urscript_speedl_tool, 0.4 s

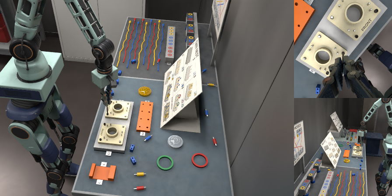R -144 867 856, -1 100 0, -69 -1 -72, 4. Base. Camera 1001, 3 70 71, 100 -4 0

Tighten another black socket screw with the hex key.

speedl(in_tool([-0.008, -0.001, 0.005, 0.00, 0.00, 1.35]), a=5)
rq_move(255)
set_base([0.000, 0.000, 0.000])
